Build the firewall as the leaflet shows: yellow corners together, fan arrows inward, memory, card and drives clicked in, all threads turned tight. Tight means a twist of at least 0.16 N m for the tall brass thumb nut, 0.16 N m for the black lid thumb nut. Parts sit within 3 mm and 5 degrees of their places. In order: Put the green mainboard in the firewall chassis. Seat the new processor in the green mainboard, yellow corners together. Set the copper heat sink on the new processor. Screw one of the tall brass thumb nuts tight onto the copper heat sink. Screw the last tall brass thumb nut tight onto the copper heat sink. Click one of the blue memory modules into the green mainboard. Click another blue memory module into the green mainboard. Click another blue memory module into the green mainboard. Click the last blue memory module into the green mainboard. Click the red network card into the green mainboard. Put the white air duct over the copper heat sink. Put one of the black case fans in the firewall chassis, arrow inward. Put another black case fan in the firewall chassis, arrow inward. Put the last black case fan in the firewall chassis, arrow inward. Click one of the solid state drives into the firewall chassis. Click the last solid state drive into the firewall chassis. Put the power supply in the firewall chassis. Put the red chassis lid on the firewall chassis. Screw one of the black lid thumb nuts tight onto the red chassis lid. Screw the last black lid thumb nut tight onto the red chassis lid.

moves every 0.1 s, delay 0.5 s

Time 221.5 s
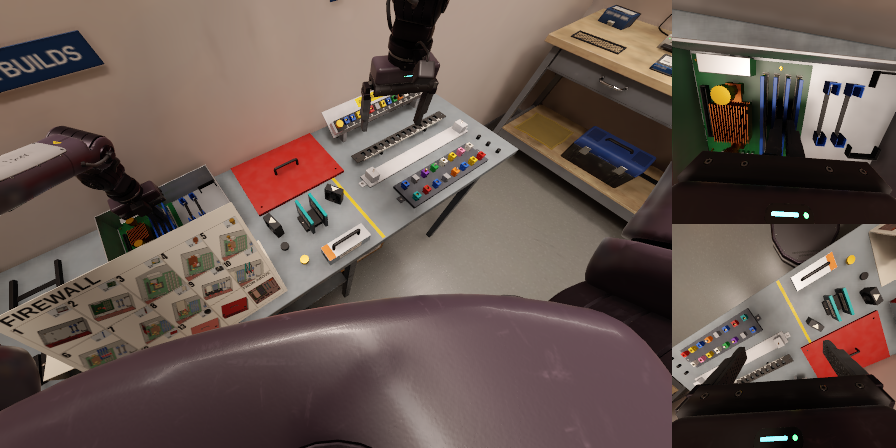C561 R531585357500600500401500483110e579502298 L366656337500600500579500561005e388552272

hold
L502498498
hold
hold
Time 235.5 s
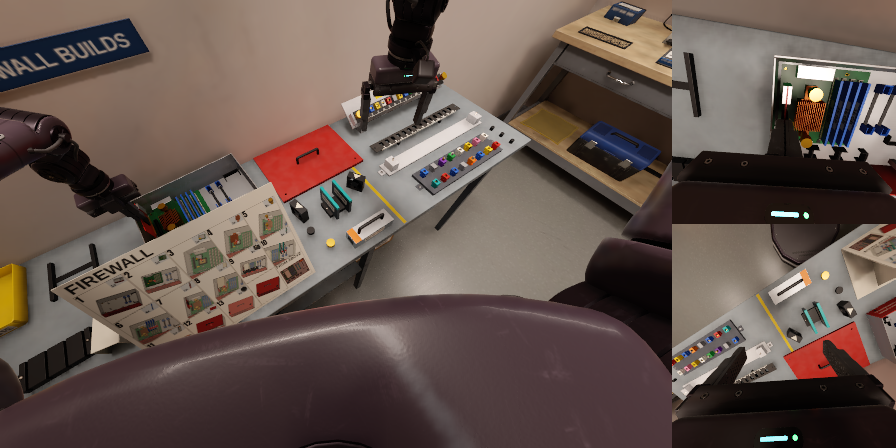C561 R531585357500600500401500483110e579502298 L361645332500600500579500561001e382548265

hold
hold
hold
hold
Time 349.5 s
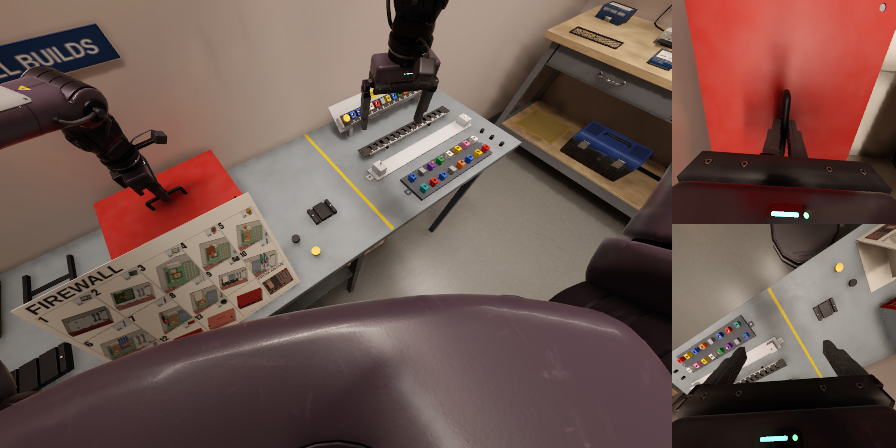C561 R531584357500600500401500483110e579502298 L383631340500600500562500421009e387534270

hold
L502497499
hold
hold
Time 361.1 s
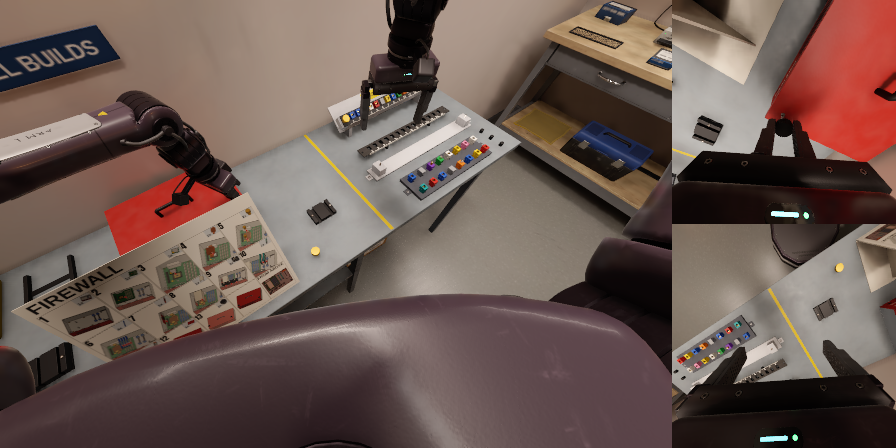C561 R531584357500600500401500483110e578502298 L428636345508599515410500545023e387547272

L502505499
L502507499
L501506500
L500506499
L500507499
L500507500
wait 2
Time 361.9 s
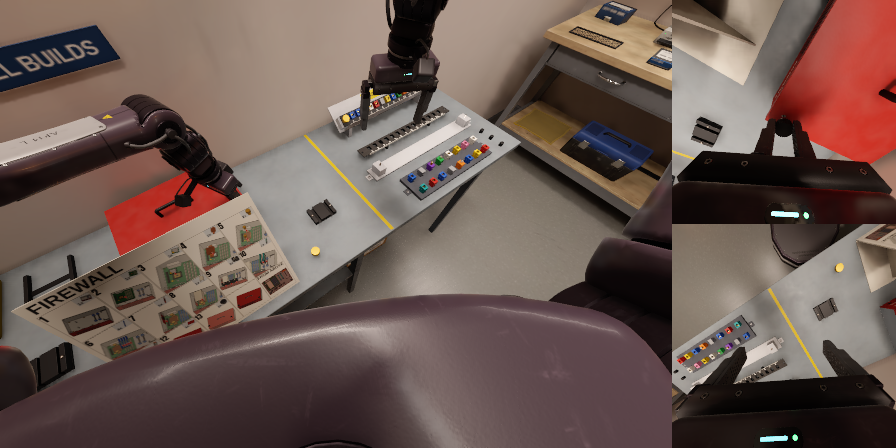C561 R531584357500600500401500483110e578502298 L428639345508599515410500545023e387548273

L500502501501499500511
hold
hold
hold
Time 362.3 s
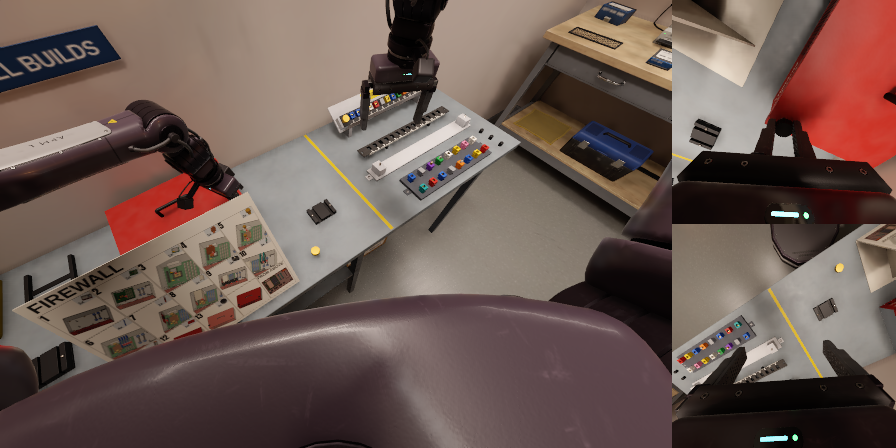C561 R530584357500600500401500483110e578502299 L428640345508599515410500545023e387549273

hold
L501498498
L501498498499500501500
L501498498496500502500
L501498499493500504500
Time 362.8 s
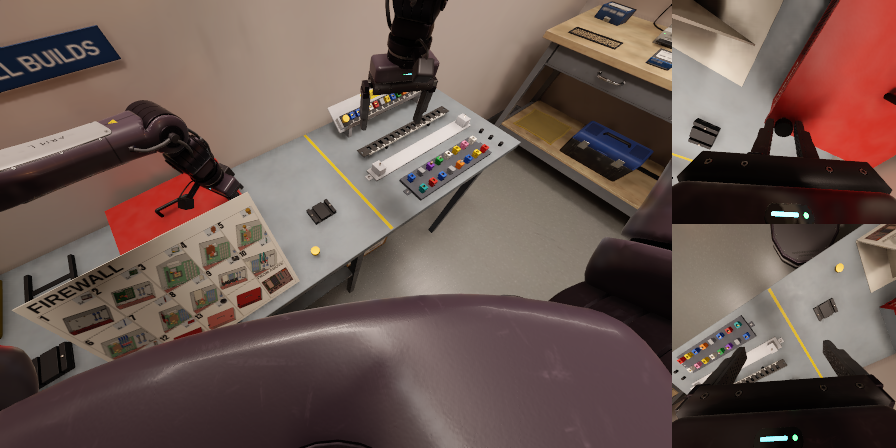C561 R530585357500600500401500483110e578502299 L428641345508598516410500544034e387549273

L501499500491500505500
L501499499491500504500
Re497501501 L501498498494500503500e517493515
L500498498497500502500
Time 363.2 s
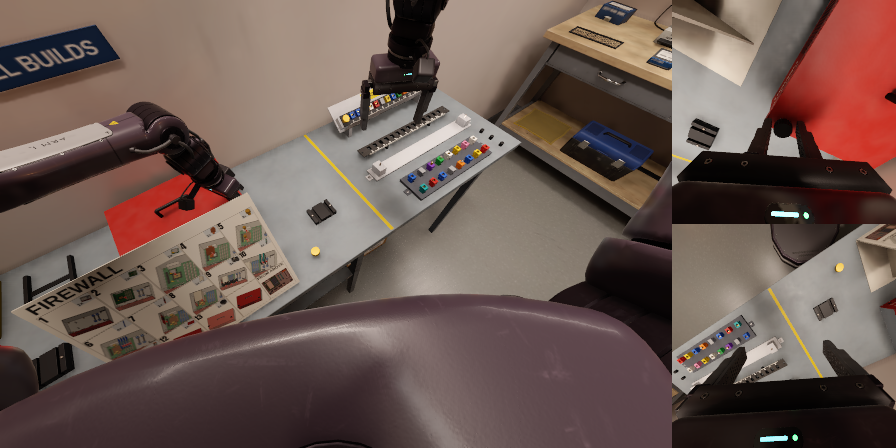C561 R531584357500600500401500483110e578502298 L428641345507599514410500544034e389549274

hold
hold
L500499499500500500479
hold
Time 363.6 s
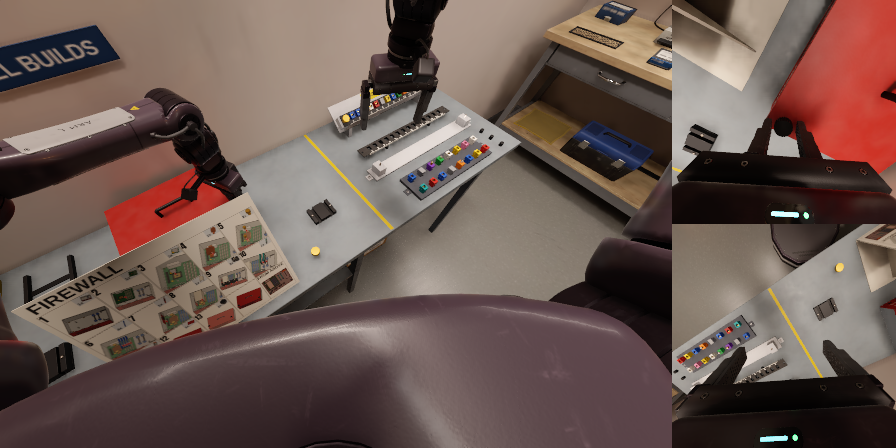C561 R530585357500600500401500483110e578502298 L428641345501600502410500544034e396547281

hold
hold
hold
hold
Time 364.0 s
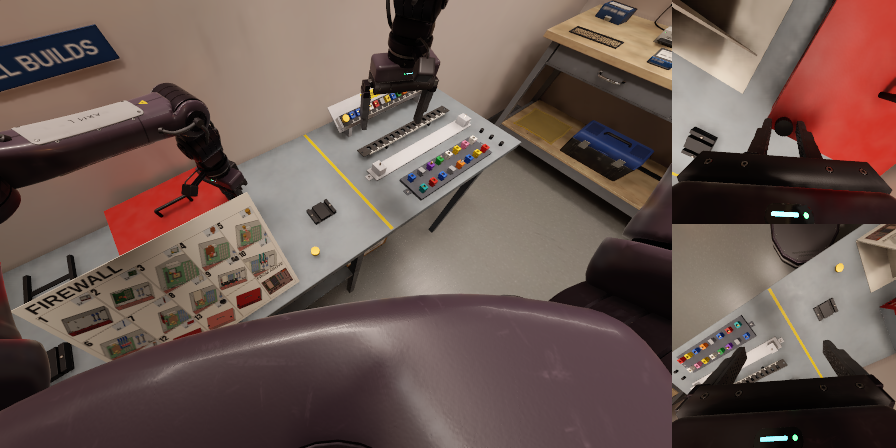C561 R531584357500600500401500483110e578502298 L428640345500600500410500544034e397546282

hold
L499500499
L499501499
hold
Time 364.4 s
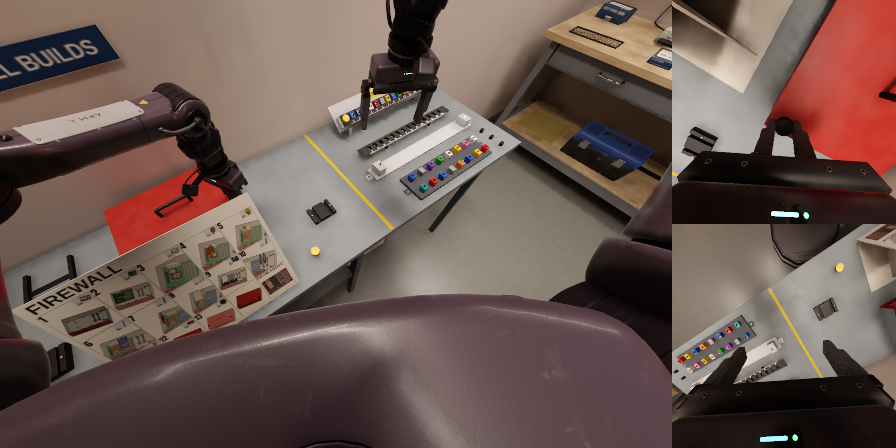C561 R530584357500600500401500483110e578502298 L428640345500600500410500544023e397546282

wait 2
L499501499500524500500
L499501499500547500500
L499501499500555500500e506488504
L499501499500555500500
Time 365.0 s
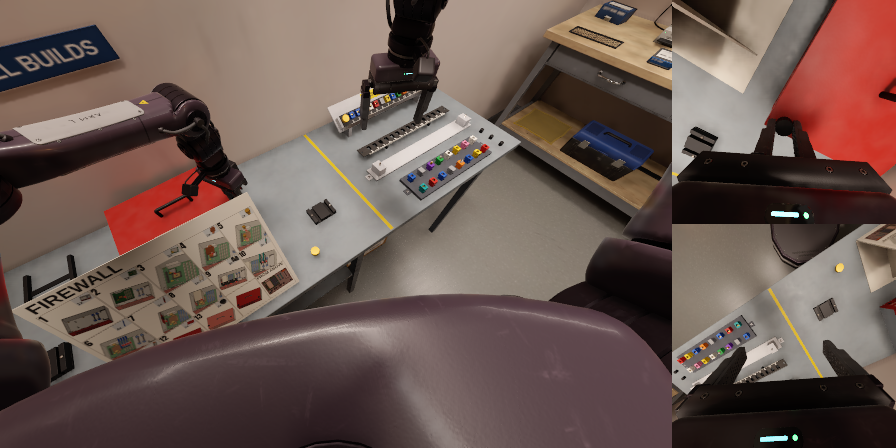C561 R530584357500600500401500483110e577502298 L428640345500600500410500544023e397546282

L499501499500555500500
L498501500500556500500
L498501500500556500500e509487505
L498501500500556500500e507491504
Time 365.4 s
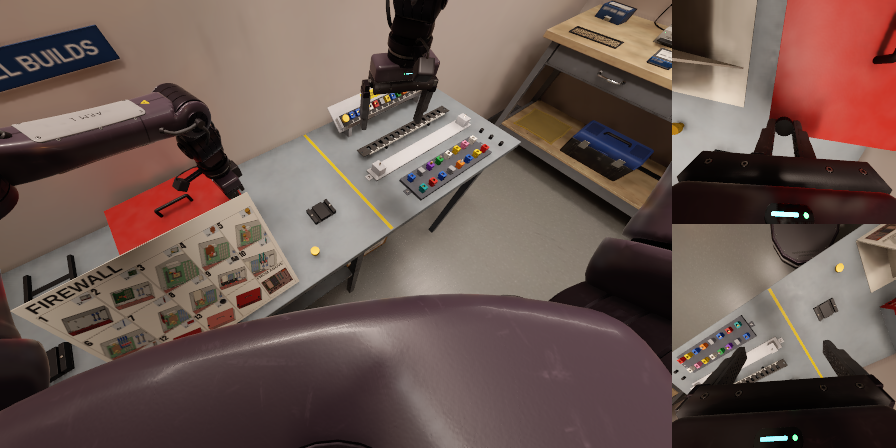C561 R530584357500600500401500483110e577502298 L428640345500600500446500584023e397543283

L498501501500556500500
L498501501500556500500e504501503
L499501501500556501500e502504502
L499501502501555501500e502503502
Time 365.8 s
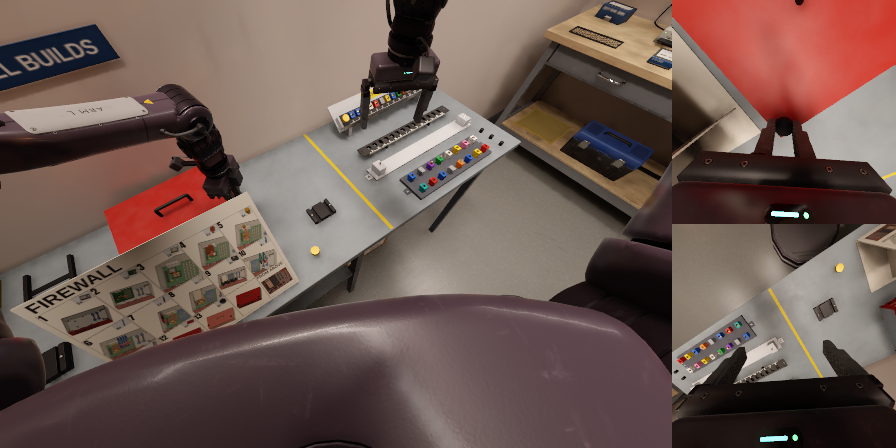C561 R530584357500600500401500483110e577502299 L428640345500600500526500596023e399538284

L499501502501555500500e503503503
L499501502501556500500
L500501502501556500500e504501503
L500501502501556500500e502503502
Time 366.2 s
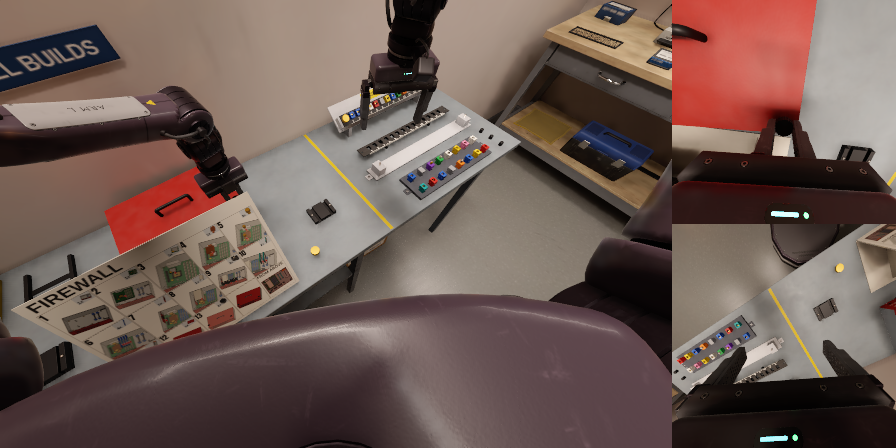C561 R530584357500600500401500483110e577502299 L428640345500600500589500545023e400537284

L501501502501556500500e502503502
L501501502501556500500e503503503
L501501502501556500500e504500503
L501501501501556500500e502503502
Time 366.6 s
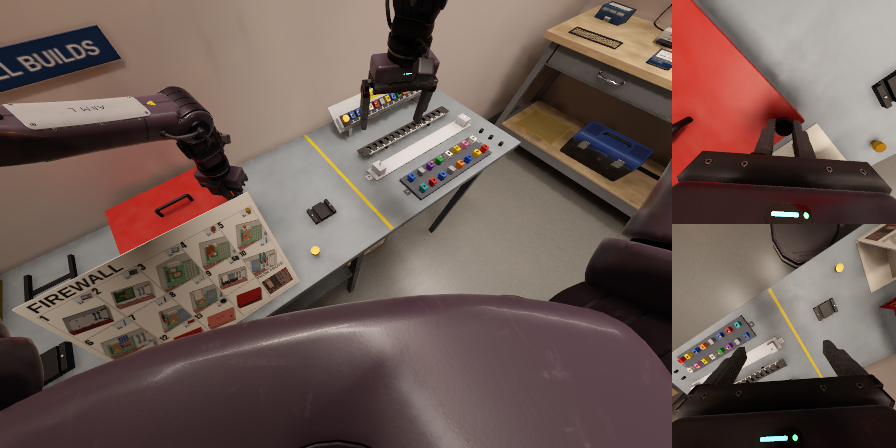C561 R530584357500600500401500483110e577502299 L428640345500600500593500464023e400536285

L502501501500556500500
L502501501500552500500
L502500500501532500500
L502500500501512500500
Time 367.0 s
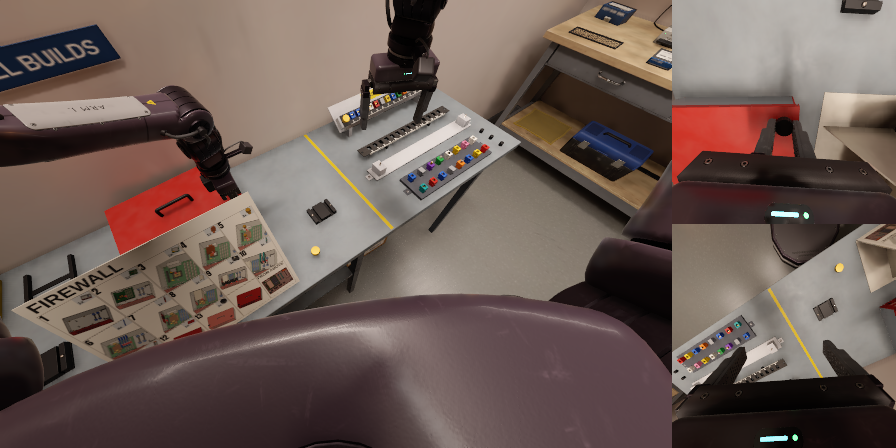C561 R530584357500600500401500483110e577502299 L428641345500600500536500407023e401536284

hold
hold
L502500500500500500511
hold
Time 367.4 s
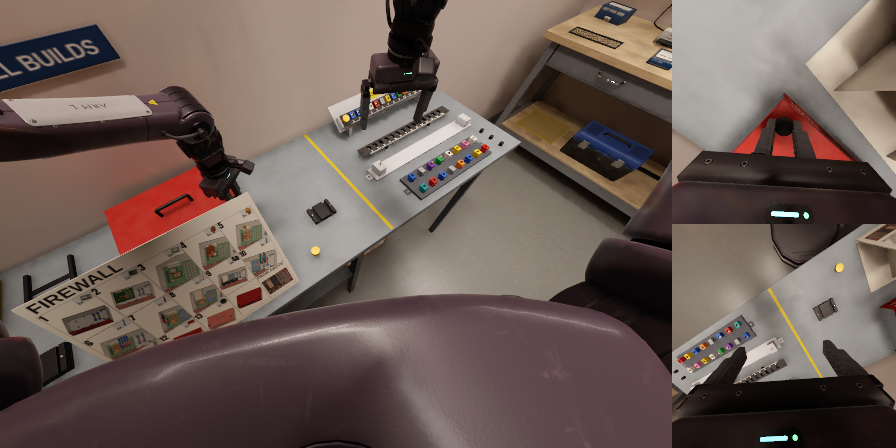C561 R530584357500600500401500483110e578502298 L427640345499600500469500405023e402534285

hold
hold
hold
hold
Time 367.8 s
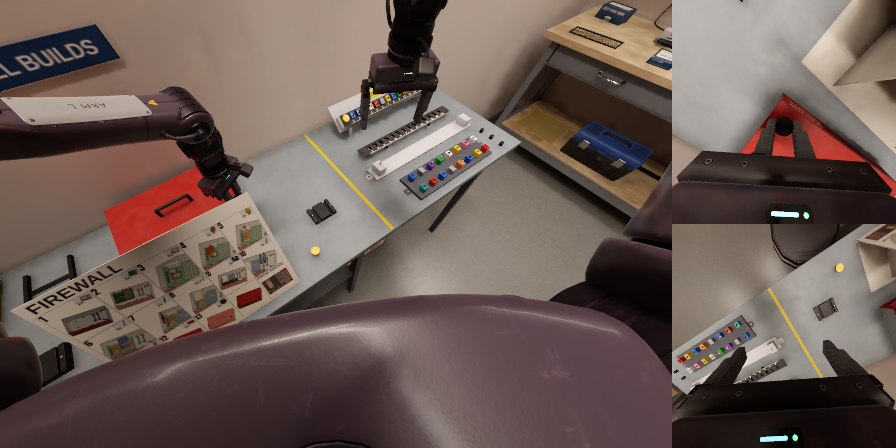C561 R531584357500600500401500483110e578502298 L428640345499600500467499406023e402534285

L500500498500497500500
L500500498501478500500
L500499498501458500500
L500499498500449499500
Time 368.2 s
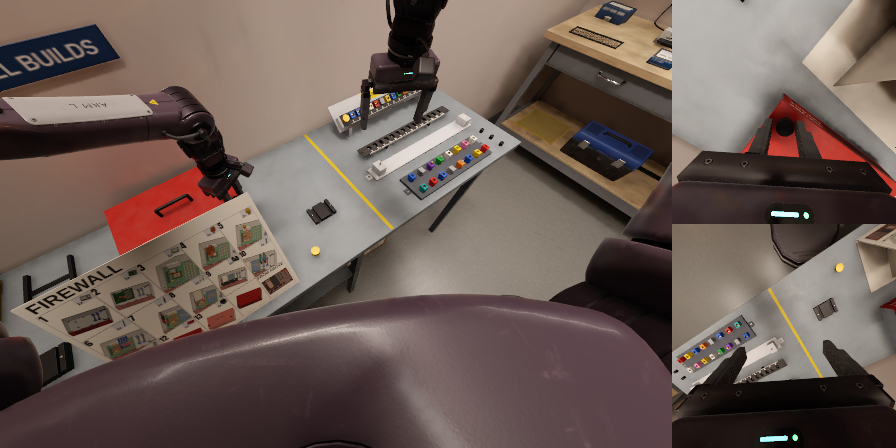C561 R530584357500600500401500483110e578502298 L428641345499600500467500406034e402534284

L500500499500447499500
L500500499500447500500
L501499499500447500500
L501499499500447500500
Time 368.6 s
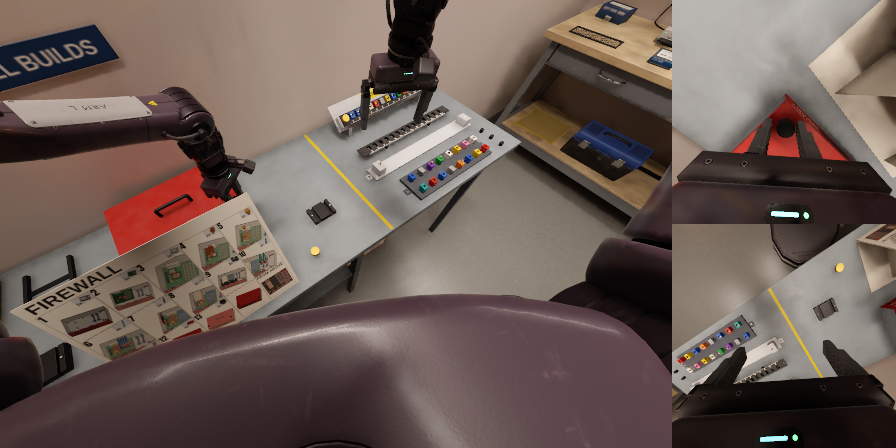C561 R530584357500600500401500483110e578502298 L428641345499600500499500400034e400536284

L500499498500447500500
L500499498500447500500
L500499499500447500500e503503502
L500500499500447500500
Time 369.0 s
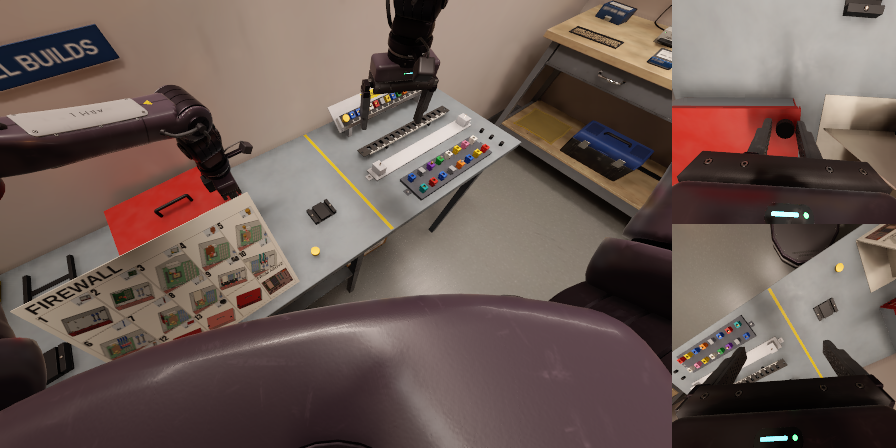C561 R531584357500600500401500483110e578502298 L428641345500600500571500430034e398542283

L501499499500447501500e504498504
L500500498500447501500
Re496501502 L501498499501447500500e503498503
L500499498500447500500
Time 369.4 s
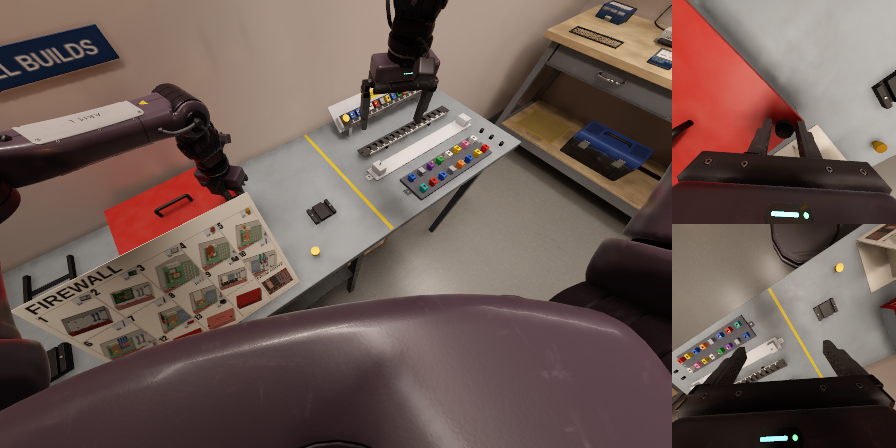C561 R531584357500600500401500483110e578502298 L428641345500600500600500503034e397546282

L500499499500447500500e503499503
L500500498500447500500
L501499499500447500500e504499503
L500500499500447500500
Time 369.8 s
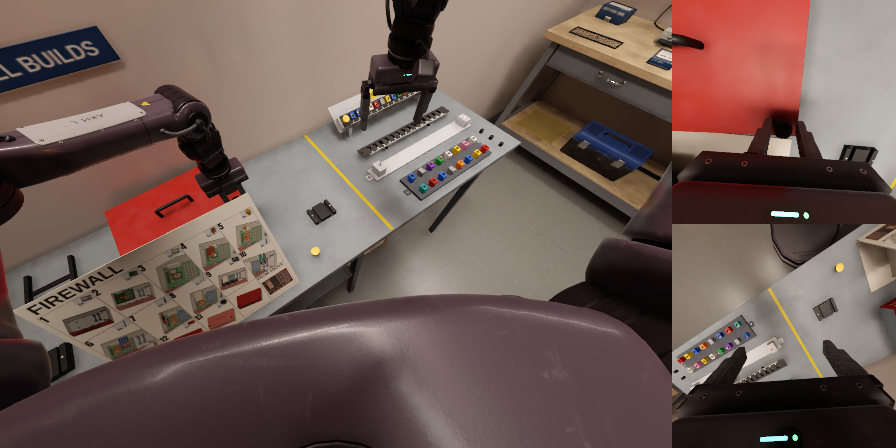C561 R531585357500600500401500483110e578502298 L428641345500600500567500574034e397546282

Re497501502 L500498499501447500500e503499503
L500499498500447500500
Re496501503 L501499499500450500500e504499503
L500500498500469500500
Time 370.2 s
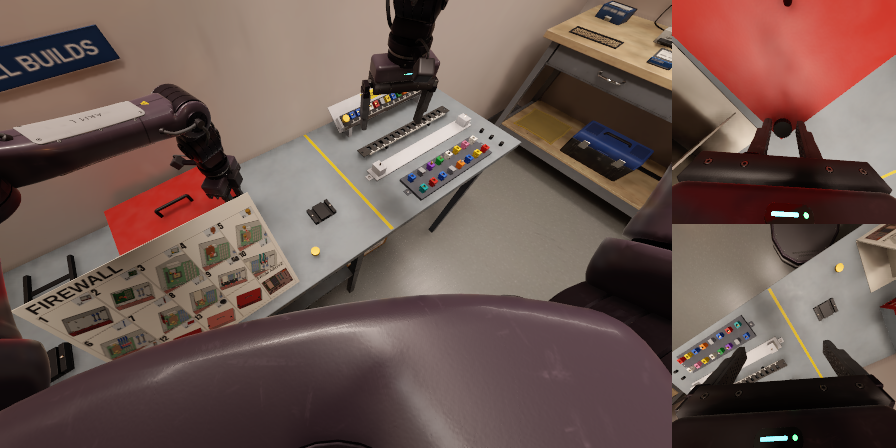C561 R531584357500600500401500483110e578502298 L428641345500600500493500600034e397545282

hold
L501500498500498500500
L501500498500500500479
hold
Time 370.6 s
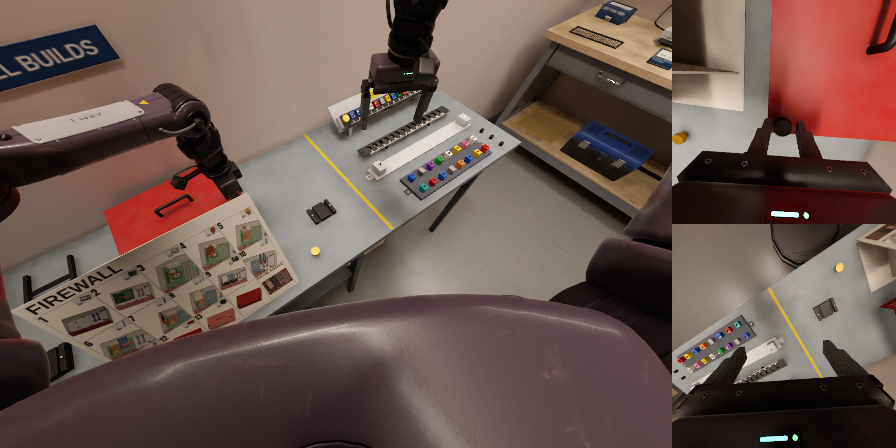C561 R531584357500600500401500483110e578502298 L428641345500600500424500565034e397545282

L500499499
hold
hold
hold
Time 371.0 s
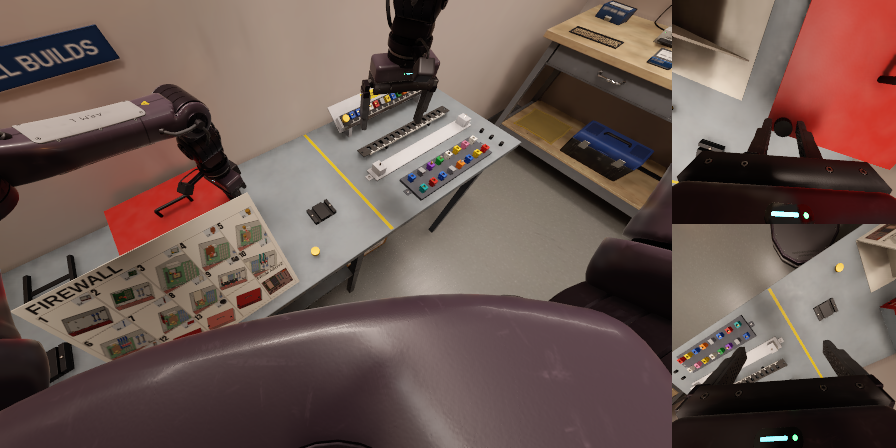C561 R531584357500600500401500483110e578502298 L428641345500600500418500558034e397545282

L500499500500503500500
L500499500500522500500
L500499500500543500500e506489504
L499499500500552500500
L499499500500553500500
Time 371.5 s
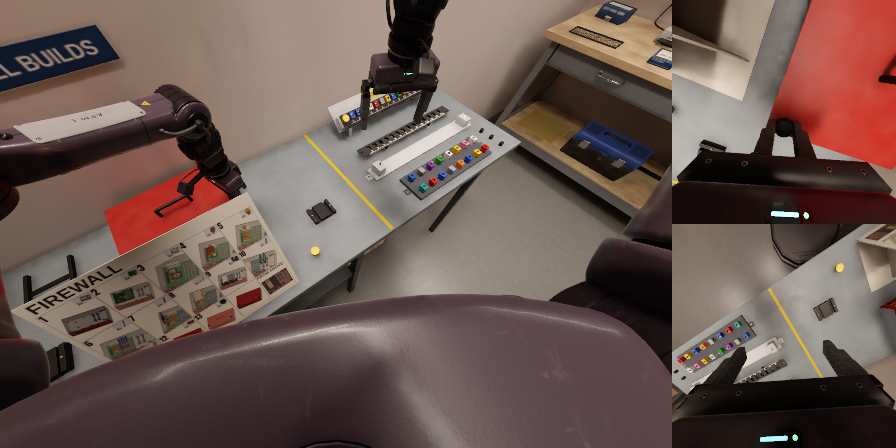C561 R530584357500600500401500483110e577502298 L428641345500600500419500558023e397545283

L499499500500553500500
L499499500500554500500e509487505
L499499500500554500500e507491504
L499499500500554500500
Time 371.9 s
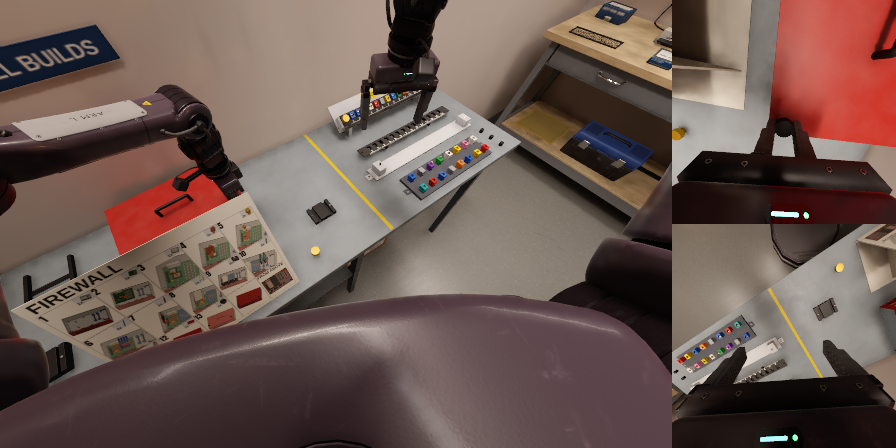C561 R530584357500600500401500483110e577502298 L428641345500600500442500581023e398543283

L499499501500554500500e504501503
L499499501500554500500e502503502
L499499501500554500500e503503503
L499499501500554500500e502502502
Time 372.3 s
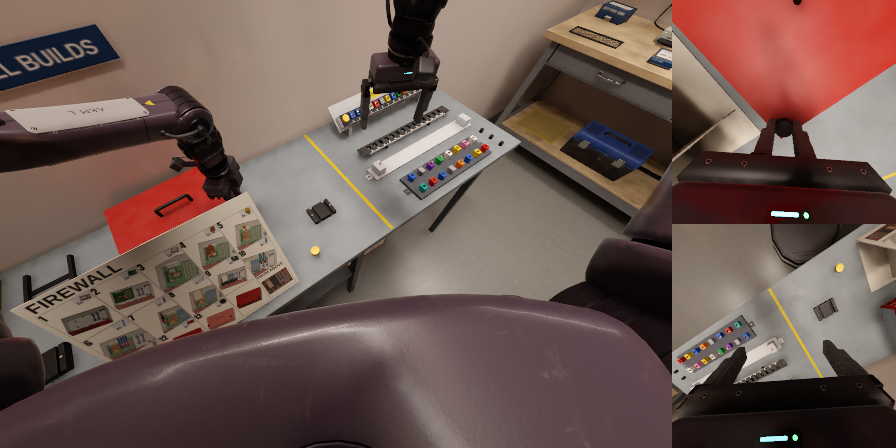C561 R530584357500600500401500483110e577502298 L428641345500600500528500596023e400537284

L500499501500553500500
L500499501501553501500e504501503
L500499501501554500500e502503502
L500499501500554500500e504501503
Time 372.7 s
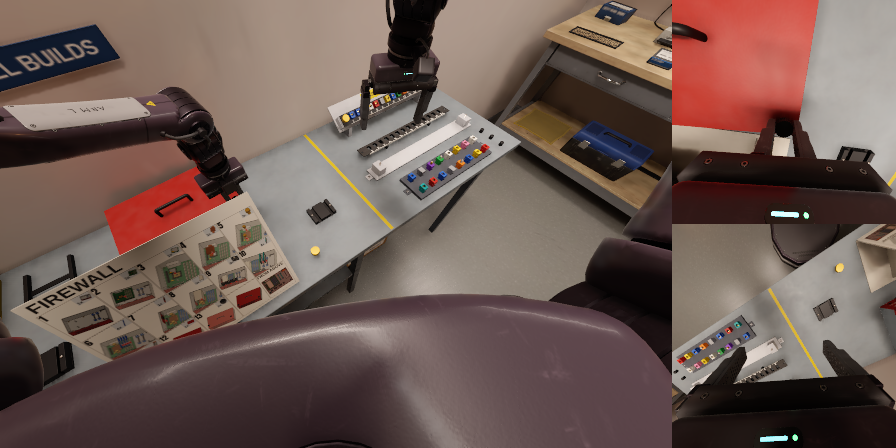C561 R530584357500600500401500483110e577502298 L428641345500600500589500546023e400537284

L500499501501554500500e504501503
L501499501501554500500e502503502
L501499501501554500500e502503502
L501499501501554500500
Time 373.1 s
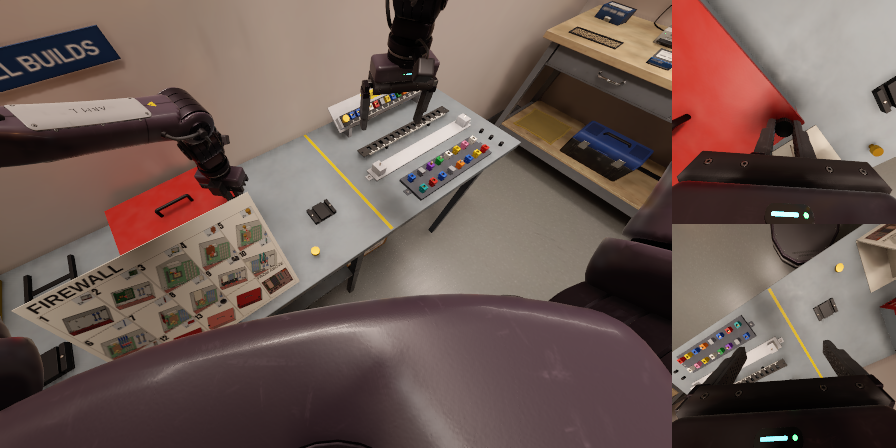C561 R530584357500600500401500483110e577502298 L428641345500600500595500469023e400537284

L501498501500554500500
L501498501500550500500
L501498500501532500500
hold
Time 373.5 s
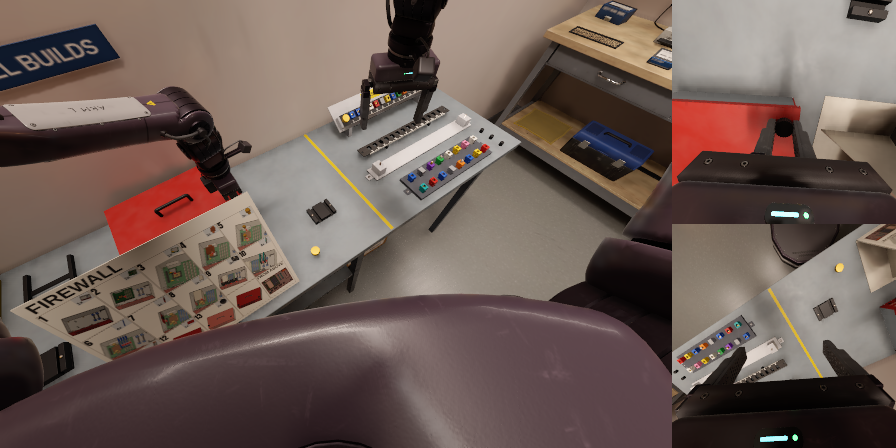C561 R530584357500600500401500483110e578502298 L428641345500600500543500410023e400537284

hold
hold
L501498500500500500510
hold
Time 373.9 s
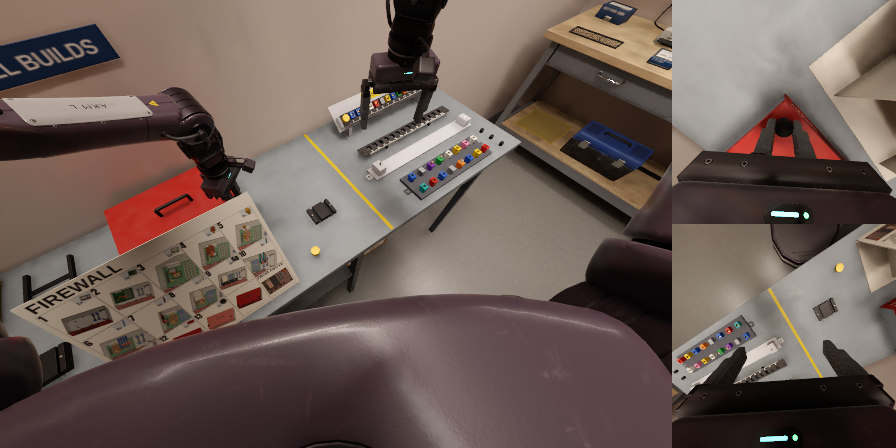C561 R530584357500600500401500483110e577502298 L428641345500600500471500404023e402533285

hold
hold
L500500499500497500500
L500500498500478500500
L500499498500458500500
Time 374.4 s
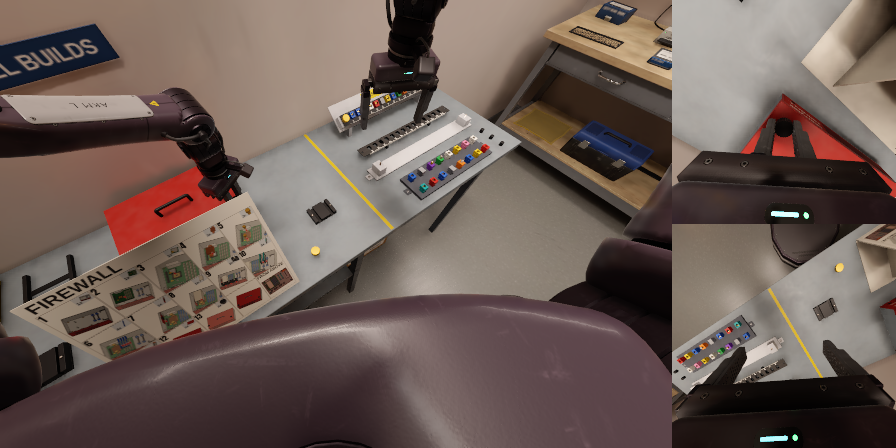C561 R531584357500600500401500483110e578501298 L428641345500600500467500406023e403533285

L500499498500449500500
L500500498501447500500
L500500498500447500500
L500500498500447500500
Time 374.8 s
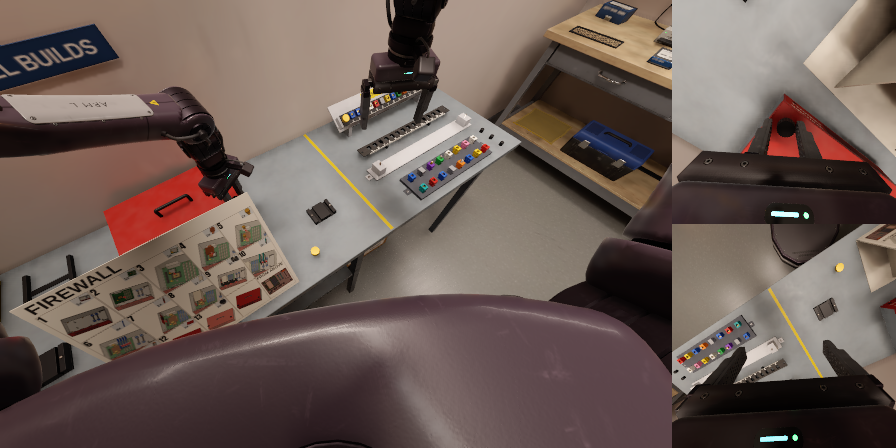C561 R530584357500600500401500483110e577501298 L428641345500600500480500402033e402534284

L500499499500447500500
L500499499500447500500
L500499499500447500500
L501500499500447500500e501507502
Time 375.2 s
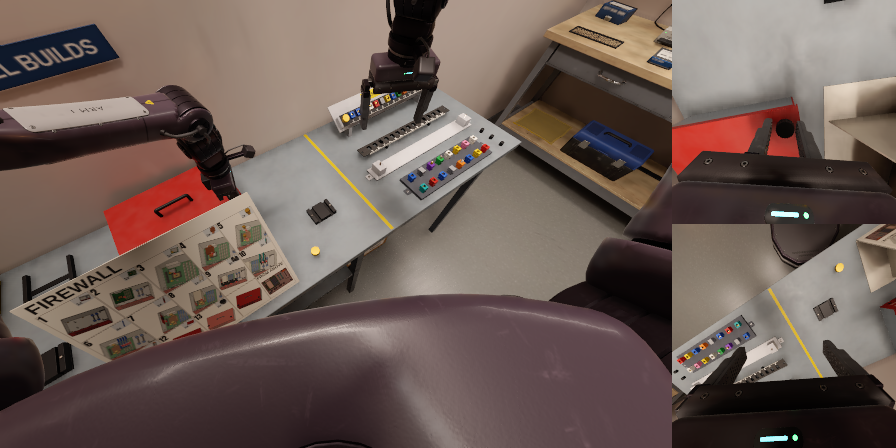C561 R531584357500600500401500483110e578502298 L428641345500600500556500417033e399539283

L500499499500447500500e502503502
L501499498500447500500e502502502
L501499498500447500500e502500502
L500499499500447500500e504499503
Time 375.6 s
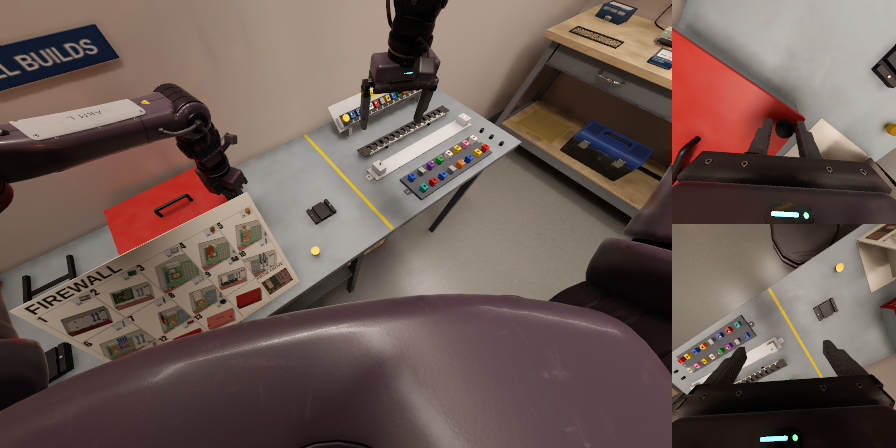C561 R531584357500600500401500483110e578501298 L428641345500600500599500483033e397545282

L500499499500447501500e503499503
L501500499500447501500
L501500498500447500500e502502502
L500499499500447500500e502499503
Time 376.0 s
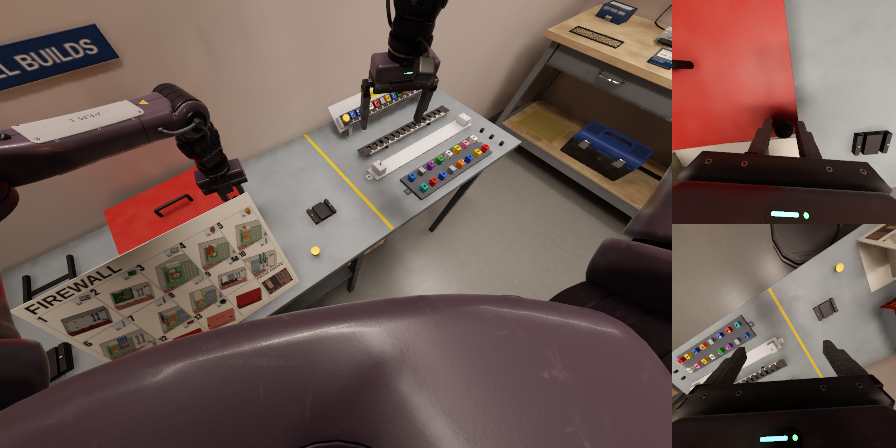C561 R530584357500600500401500483110e578502298 L428641345500600500581500559033e397545282

L500498499500447500500e503499503
L500499498500446500500e502502502
L500499499500447500500e503499503
L501499499500451500500
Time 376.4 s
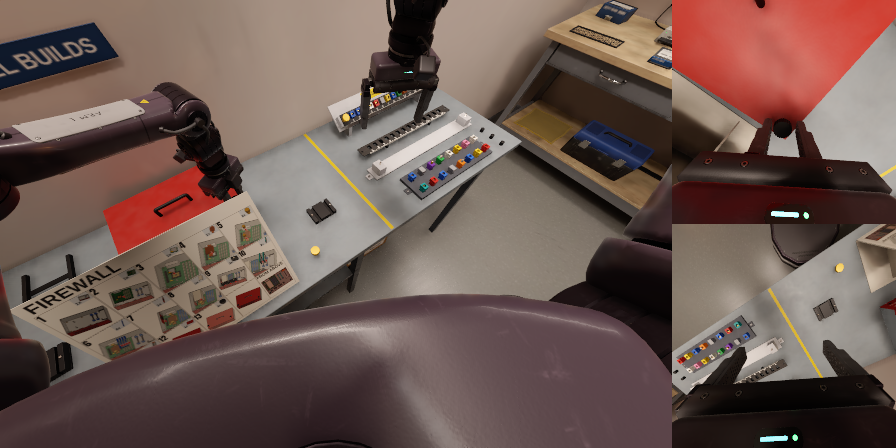C561 R531584357500600500401500483110e577501298 L428640345500600500513500599033e397545282

L501500499500469500500
L500501498500489500500
hold
L500499498500500500479
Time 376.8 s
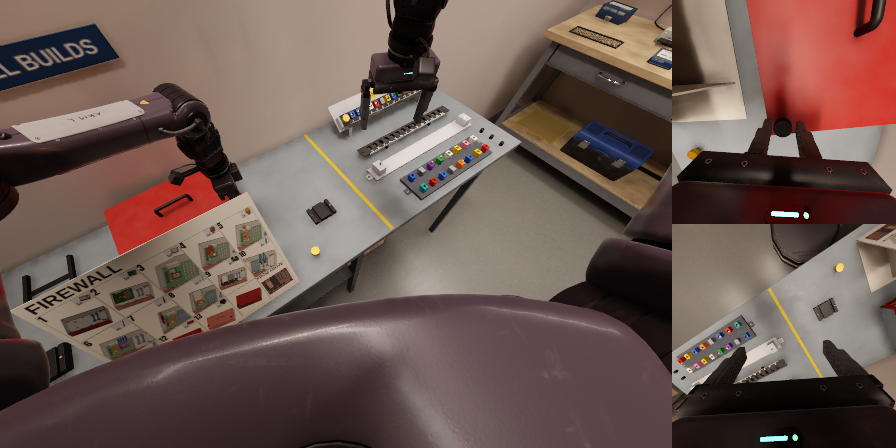C561 R531584357500600500401500483110e578502298 L428641345500600500437500578033e397545282

hold
hold
hold
hold
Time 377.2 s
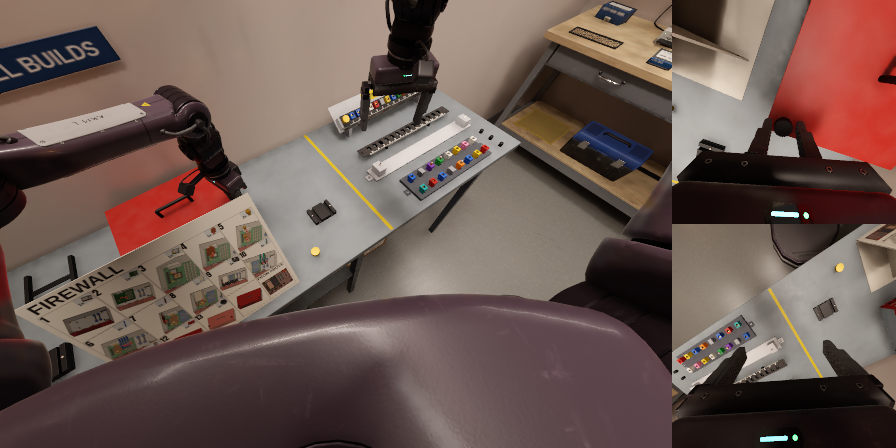C561 R530585357500600500401500483110e578502298 L428642345500600500418500558033e397547282

hold
L500499500501504500500
L500499500501523500500
L500499500501542500500
L500499500501551500500e506488504
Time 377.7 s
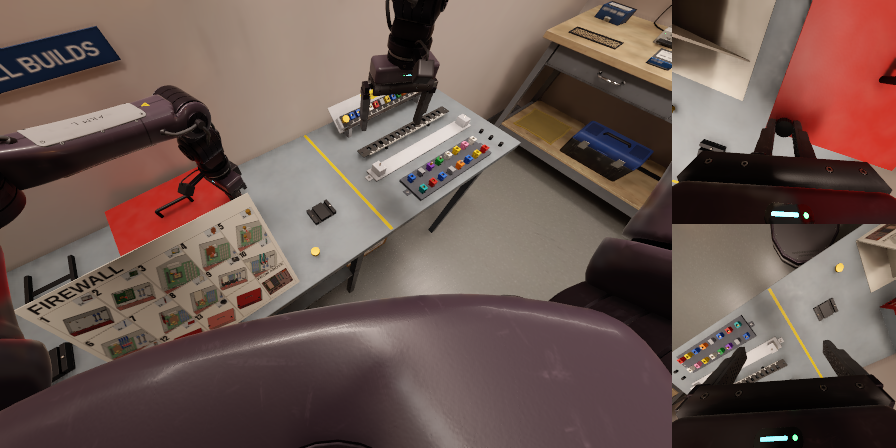C561 R530585357500600500401500483110e578502298 L428642345500600500418500558023e397547282

L499499500501554500500
L499499500501554500500
L499499500501554500500
L499499500501554500500e508487504
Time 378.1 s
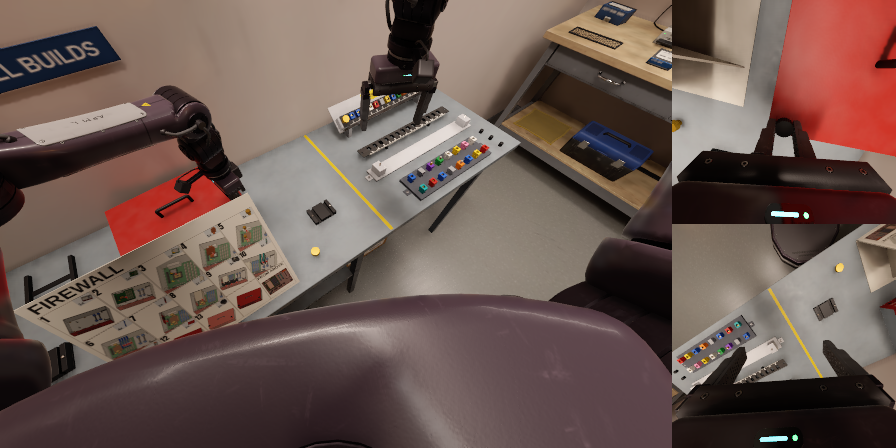C561 R530585357500600500401500483110e578502298 L428642345500600500441500581023e397546283

L499499501500554500500
L499499501500554500500e505496503
L499499501501554500500e502503502
L499498501500554500500
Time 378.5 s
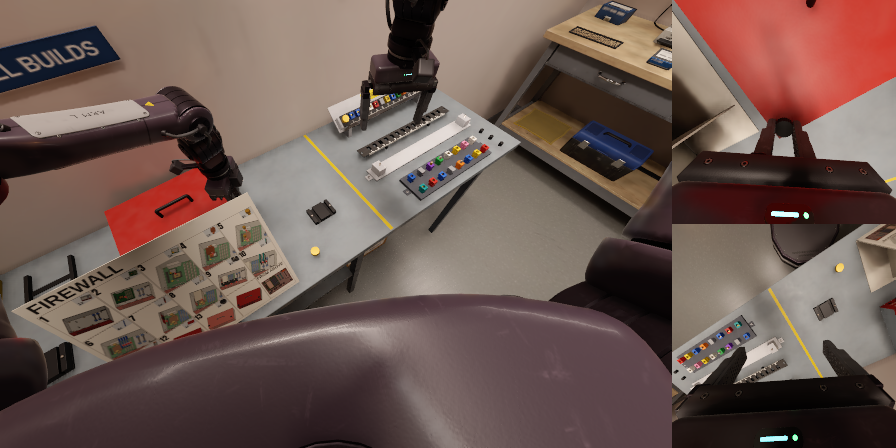C561 R530585357500600500401500483110e577502298 L428641345500600500518500598023e399540284

L499498501500553500500e502502502
L500498501500553500500
L500498501500554500500e502503502
L500498501500554500500
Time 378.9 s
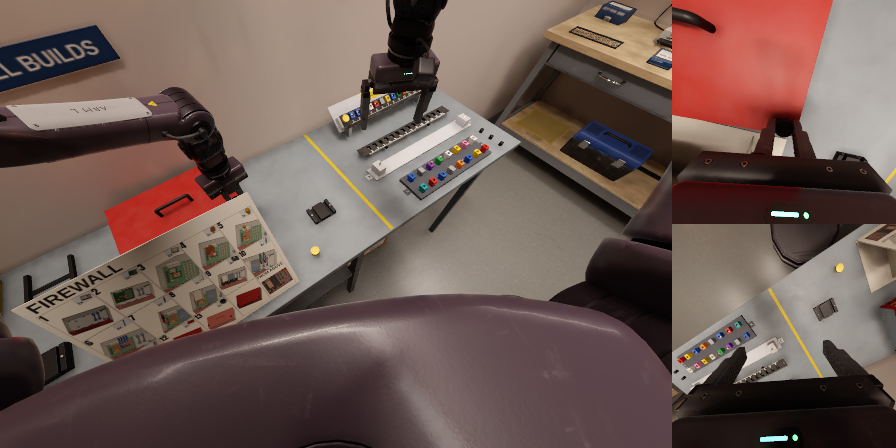C561 R530584357500600500401500483110e577502298 L428641345500600500584500555023e400537284

L500498501500554500500e503500502
L500498501500554500500e502503502
L501498501500554500500
L501498501500553500500e504500503
